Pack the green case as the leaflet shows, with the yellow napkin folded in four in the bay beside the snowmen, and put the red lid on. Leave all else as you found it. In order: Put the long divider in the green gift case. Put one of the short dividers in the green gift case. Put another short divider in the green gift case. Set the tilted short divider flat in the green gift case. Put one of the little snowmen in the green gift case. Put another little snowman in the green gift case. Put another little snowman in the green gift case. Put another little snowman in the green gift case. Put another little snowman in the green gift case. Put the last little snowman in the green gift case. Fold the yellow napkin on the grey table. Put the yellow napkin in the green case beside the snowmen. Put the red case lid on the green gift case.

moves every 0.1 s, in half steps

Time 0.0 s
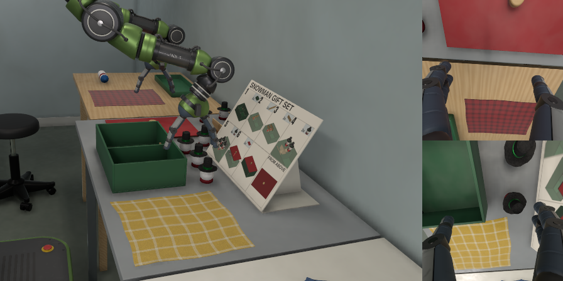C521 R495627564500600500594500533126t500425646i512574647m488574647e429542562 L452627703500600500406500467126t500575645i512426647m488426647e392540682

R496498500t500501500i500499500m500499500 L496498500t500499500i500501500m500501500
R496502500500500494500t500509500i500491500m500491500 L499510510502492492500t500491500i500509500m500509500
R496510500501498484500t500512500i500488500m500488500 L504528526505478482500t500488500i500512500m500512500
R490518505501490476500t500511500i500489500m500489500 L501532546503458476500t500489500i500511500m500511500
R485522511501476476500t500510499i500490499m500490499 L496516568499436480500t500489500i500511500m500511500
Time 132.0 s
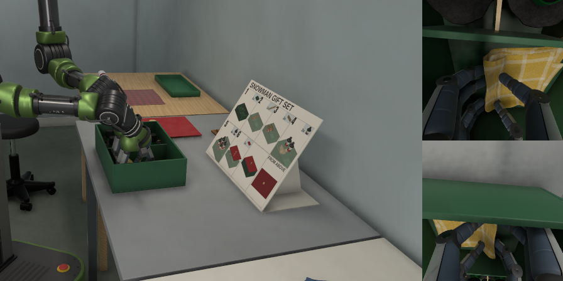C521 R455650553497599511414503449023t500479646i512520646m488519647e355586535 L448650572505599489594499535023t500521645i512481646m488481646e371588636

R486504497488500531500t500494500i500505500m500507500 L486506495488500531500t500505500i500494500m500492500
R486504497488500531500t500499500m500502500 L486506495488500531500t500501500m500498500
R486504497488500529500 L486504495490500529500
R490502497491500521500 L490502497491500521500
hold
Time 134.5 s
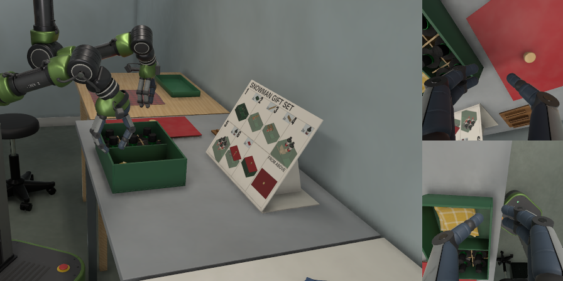C521 R442620534500600500413500450029t500476646i512523646m488523647e344588534 L452623648502600494518506598046t500532645i512469646m488469646e364588642

L511514660512440505500
L509528628510452503500
L505540592508466504500
L503536552506480502500
hold
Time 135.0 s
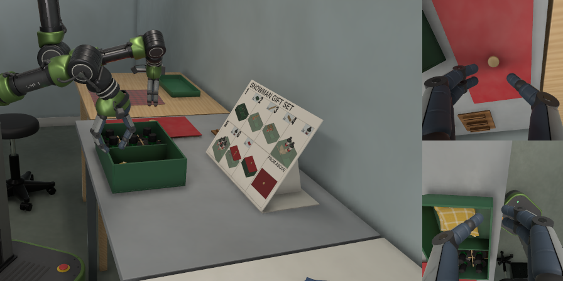C521 R443620534500600500413500450029t500476646i512523646m488523647e344588534 L454628669500600499491501600046t500532645i512469646m488469646e371588642

hold
L498502502
hold
hold
L500538500
L500574500
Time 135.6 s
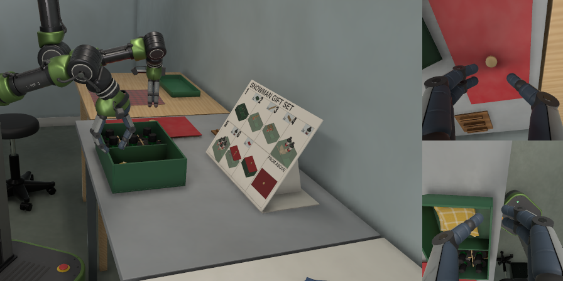C521 R443621534500600500413500450029t500476646i512523646m488523647e344588534 L454630669500600500490500599046t500532645i512469646m488469646e371588642

L500602500
L500606500t500496500i500504500m500504500
L498594500t500495500i500505500
L498574500t500495500m500504500
L498546500t500495500i500505500m500504500
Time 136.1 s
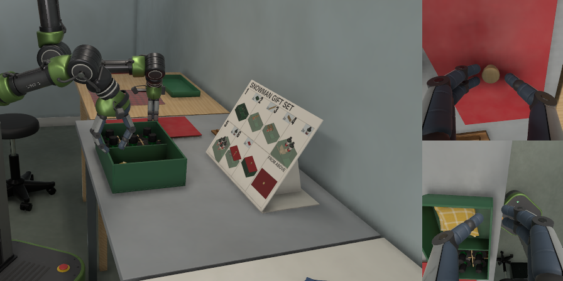C521 R443620534500600500413500450029t500476646i512523646m488523647e344588534 L455649669500600500490500599039t500528645i512473646m488472646e371588642

Lt500495500i500504500m500504500
Lt500495500i500504500m500504500
Lt500495500i500504500m500504500
Lt500495500i500504500m500504500
Lt500495500i500504500m500504500
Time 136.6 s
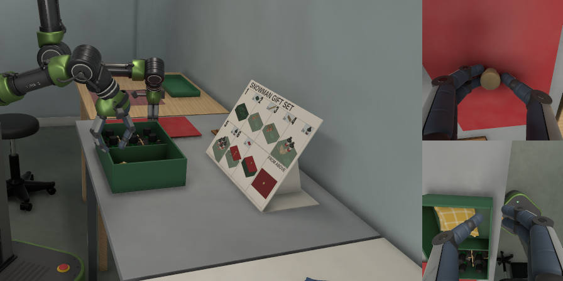C521 R443620534500600500413500450029t500476646i512523646m488523647e344588534 L455652669500600500490500599026t500521645i512478646m488478646e371588642

Lt500495500i500504500m500504500
Lt500495500i500504500m500504500
Lt500495500i500504500m500504500
Lt500495500i500504500m500504500
R498494500 L498494500t500500499i500499500m500501500
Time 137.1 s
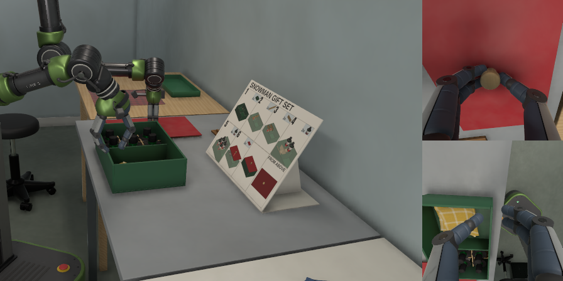C521 R443620534500600500413500450029t500476646i512523646m488523647e344588534 L455651670500600500490500599017t500516646i512482647m488482647e371588642

R498466500 L498462500t500490496i500507498m500506498
R498434500 L498422500t500481490i500515494m500514494
R496414500 L500376500t500474486i500521491m500520491
R494414500 L497354490500504500500t500477488
R494438500 L497366454498524500500i500521491m500520492
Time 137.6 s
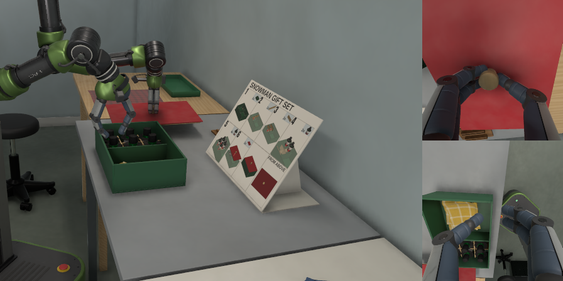C521 R442608535501600500413500450029t500476646i512523646m488523647e347587534 L455634669500600500491500600012t500512643i512483646m488484646e371588642

R496466500 L497396408498546500500t500480490
L496436368498568500500
L495464344498582500500
L496482334496588500500
L496492330496590502500
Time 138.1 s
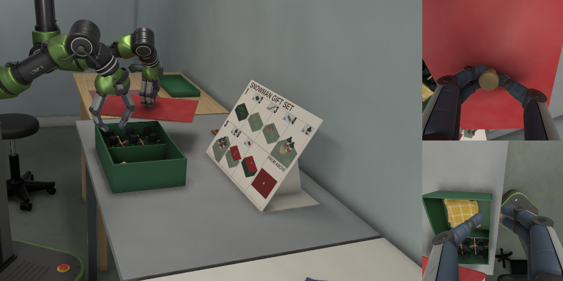C521 R442606535500600500413500450029t500476646i512523646m488523647e349587534 L454623643499600499537501593011t500512643i512484646m488484646e366588641

L496494328496592502500
L496496328496592502500
L496496326496592500500
L496494326496592500500
L496494328496592502500
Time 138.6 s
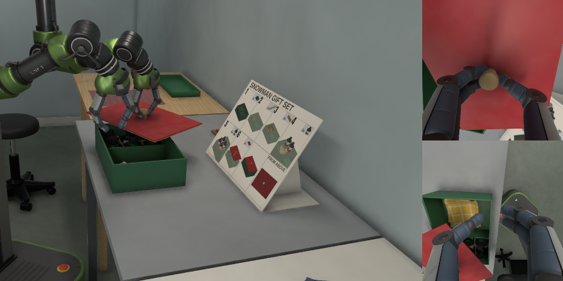C521 R442606535500600500413500450029t500476646i512523646m488523647e349587534 L454623609497600499584502554011t500512643i512484646m488484646e366588641

L496494334496588502500
L497496354496576502500
L497496382496562500500
L498496424498540500500
hold
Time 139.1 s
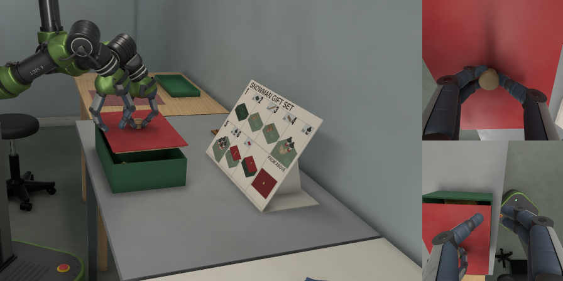C521 R442606534500600500413500450029t500476646i512523646m488523647e349587534 L453622585496600500599504512011t500512643i512484646m488484646e373588636

hold
hold
Lt500480491m500520491
hold
L500500500
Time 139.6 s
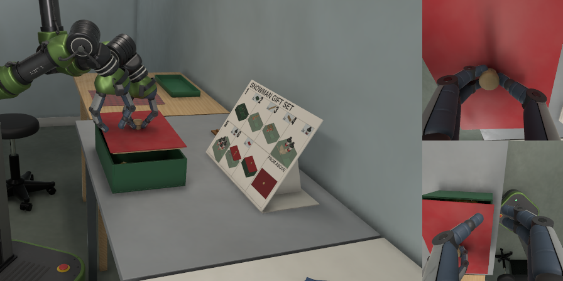C521 R442606534500600500413500450029t500476646i512523646m488523647e349587534 L453622584496600500599504510011t500512644i512484646m488484646e373587636

L500514500498498502500
L500530502498496504500
L500536502
L500532502500496502500
L498526502
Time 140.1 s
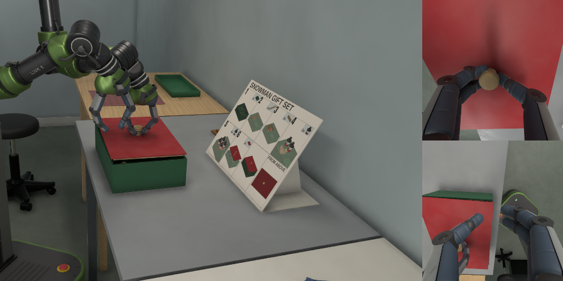C521 R442606534500600500413500450029t500476646i512523646m488523647e349587534 L453628584494600499599506512010t500512644i512484646m488486645e373587636

L498520502t500481491i500521490m500517492
L498518500
L498516500
L496514500
hold
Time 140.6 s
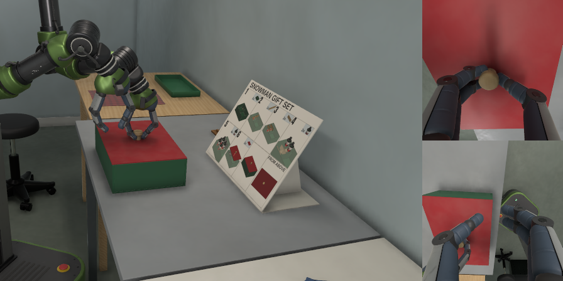C521 R442606534500600500413500450029t500476646i512523646m488523647e349587534 L453631584494600499599506513010t500512643i512484646m488486645e373587636

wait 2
L498504502t500490497i500511496m500509497
L498502502t500501500i500501500m500501500
Lt500502500i500499500m500499500
Lt500503500i500498500m500498500
Lt500504500i500497499m500497499
Lt500511501i500492500m500492500
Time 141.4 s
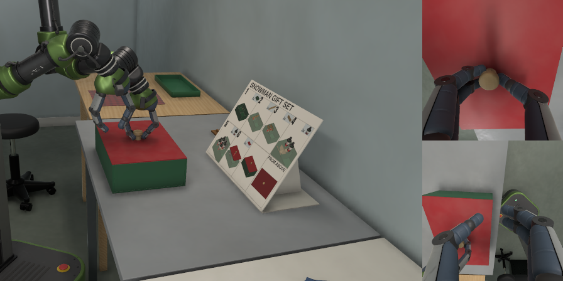C521 R442606534500600500413500450029t500476646i512523646m488523647e349587534 L453631584494600499599506513016t500514643i512481646m488481646e373588636

Lt500518502i500486500m500487500
Lt500521503i500490501m500487501
Lt500520502i500495500m500494500
L498500502t500517502m500499500
L500476502t500514502m500501500
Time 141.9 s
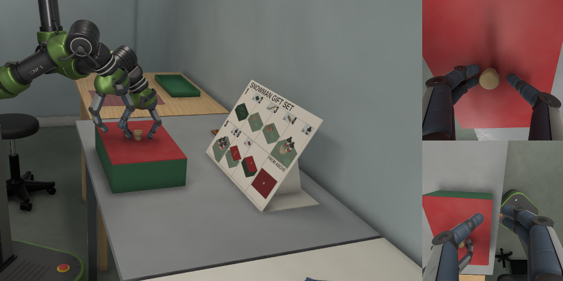C521 R442606534500600500413500450029t500476646i512523646m488523647e349587534 L453631584495600499599505513047t500534645i512471646m488470646e373587636

L500446508500498502500t500516501i500494500m500495500
L508416534500490500500t500518499i500486500m500486500
L516402565500482500500t500508499i500485500m500485500
L521406593500474500500t500501500
L524414605500470500500i500494500m500494500
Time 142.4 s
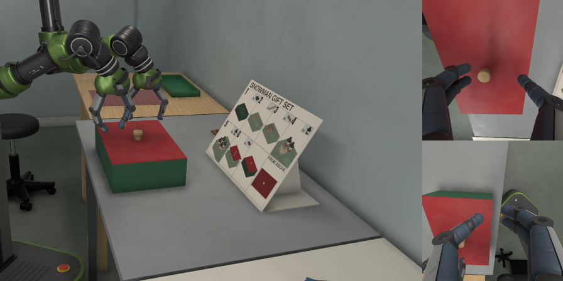C521 R442606534500600500413500450029t500476646i512523646m488523647e349587534 L456615594494600498597506522076t500549645i512456646m488456646e374587636

L522432595500474500500t500496500
L519448577502478500500t500498500
L511468549
hold
hold
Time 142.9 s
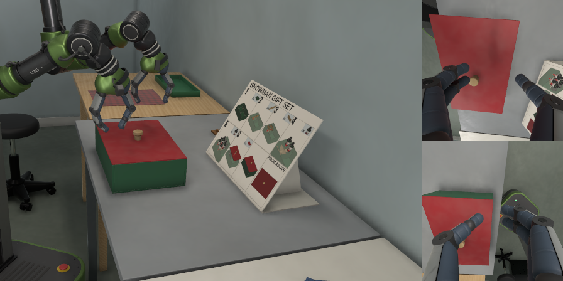C521 R442606534500600500413500450029t500476646i512523646m488523647e349587534 L459607606495600498594506533075t500547645i512455646m488455646e376587637

hold
L498498500500500500500
hold
hold
hold
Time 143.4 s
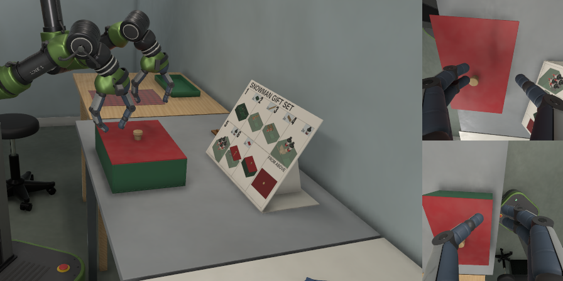C521 R442606534500600500413500450029t500476646i512523646m488523647e349587534 L459607606495600498594506534075t500547645i512455646m488455646e376587637

hold
hold
hold
hold
hold
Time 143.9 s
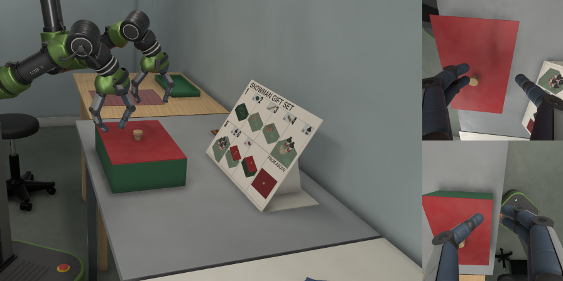C521 R442606534500600500413500450029t500476646i512523646m488523647e349587534 L459607606495600498594506534075t500547645i512455646m488455646e376587637

done
